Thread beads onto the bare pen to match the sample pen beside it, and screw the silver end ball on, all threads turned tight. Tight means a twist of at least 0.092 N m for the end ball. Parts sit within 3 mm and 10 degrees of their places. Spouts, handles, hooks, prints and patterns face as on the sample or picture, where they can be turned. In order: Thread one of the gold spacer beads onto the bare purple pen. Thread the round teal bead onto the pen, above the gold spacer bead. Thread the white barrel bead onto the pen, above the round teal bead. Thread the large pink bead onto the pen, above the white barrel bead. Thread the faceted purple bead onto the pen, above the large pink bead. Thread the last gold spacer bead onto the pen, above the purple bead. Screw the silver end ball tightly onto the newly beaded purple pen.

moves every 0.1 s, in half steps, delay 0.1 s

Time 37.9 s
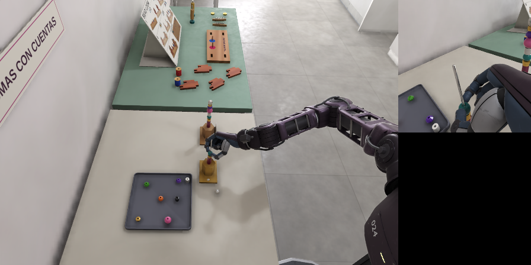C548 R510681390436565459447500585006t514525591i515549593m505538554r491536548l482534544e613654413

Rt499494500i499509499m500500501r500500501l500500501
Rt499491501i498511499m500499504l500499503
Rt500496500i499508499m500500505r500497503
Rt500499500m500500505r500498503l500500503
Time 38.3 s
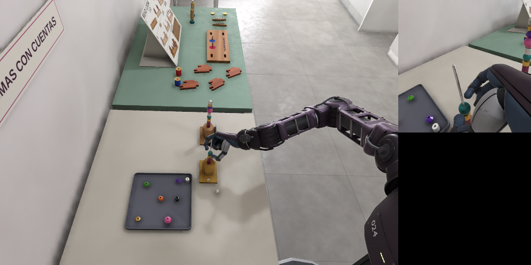C548 R510681390436565459447500585019t513516591i514560592m505537558r492535550l482534546e613654413

Rt501502499m500500504r500500502l500500502
Rr500500502
R500496498l500500501
R502486500502500498500m500500501r500500502l500500501
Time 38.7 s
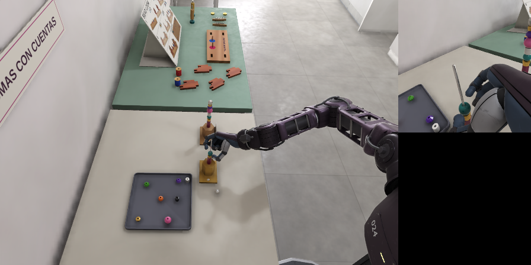C548 R510681390436565459447500585018t514518590i514561591m505537561r492534553l482534548e613654413

R504472502506500494500r500500502
R508448504510498488500
R512430504512496482500r500500502l501500501
R514414504512494480500
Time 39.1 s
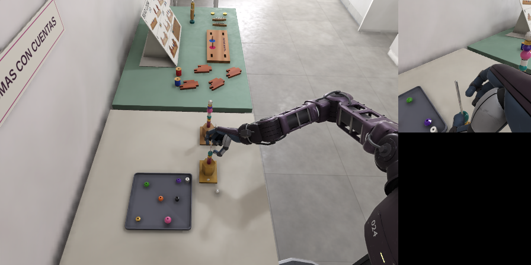C548 R512672391441571463446499584018t514519590i514561591m505537562r492534555l482534549e611646416

R506416500514494478500
R484434488512496480500l500499500
R464456471510496482500e420510485
R453470461510494484500l500499500e414482487
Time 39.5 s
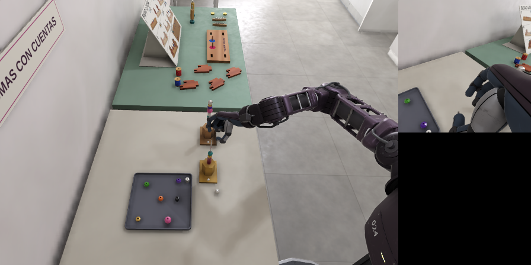C548 R510659389453582467443500582018t514519590i514561591m505537562r492534556l482533550e601643416

R449480457512494486500e418442493
R447488455512496486500e422422493
R445494457512498484500e418420483
R449520459512496480500e424438475
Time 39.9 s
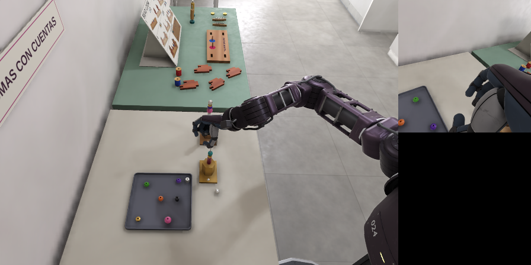C548 R500657381463589473441500581018t514519590i514561591m505537562r492534556l482533550e584631414

R453558463516494478500e429460467
R466590471518494476500e439482465
R482606484520494474500e445484465
R494612492518494472500e451490465
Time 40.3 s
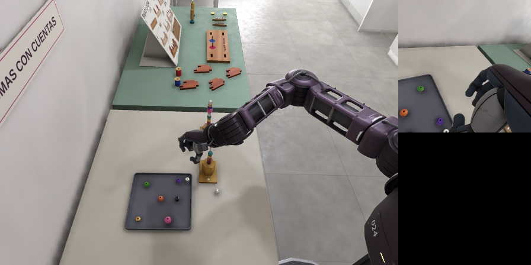C548 R493673376479596483438501578018t514519590i514561591m505537562r492534556l482533550e571625407

R498612496518492472500e453492463
R500604496516494476500e453502459
R500590498516494480500
R500568496512496484500
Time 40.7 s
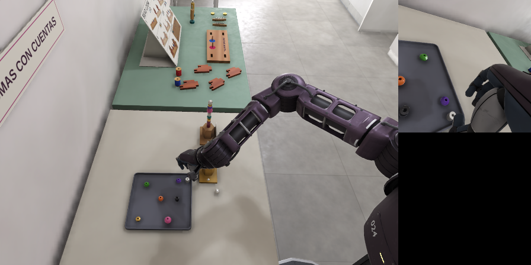C548 R493694376496600494435503576018t514519590i514561591m505537562r492534556l482533550e561625399

R502546496508498488500
R502522496504498494500
hold
R502500498
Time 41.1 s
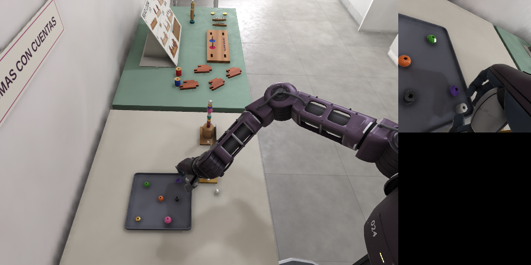C548 R493700376502600497434503575018t514519590i514561591m505537562r492534556l482533550e559628396

hold
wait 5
R502504506t500501500i500499500
R502510514t500503499i501497499m500500499r500500499l500500499
R502516518t499500500i500499500m500499500r500500499l501500500
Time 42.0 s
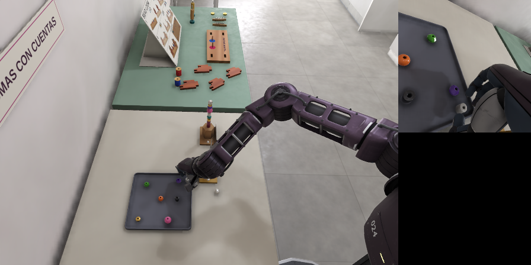C548 R493701377502600497434503575016t514519590i514560591m505537562r492534556l482533550e559629396

R500518518t500502500i500498500
R500518512t500499501i500500501m500500501r500500501l500500501
R502514506
R502508500t500499500i500501500
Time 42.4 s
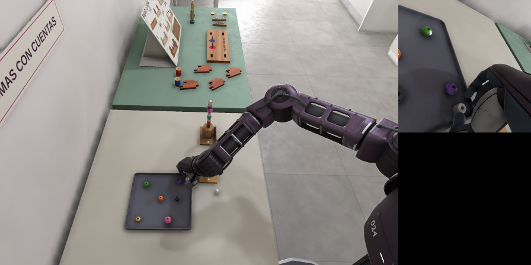C548 R493705380502600497434504575015t514520591i514559592m505536562r492534556l482533550e560631396

hold
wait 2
R502500498500502500500t500505500i500495500
R502502498
Ri501495500
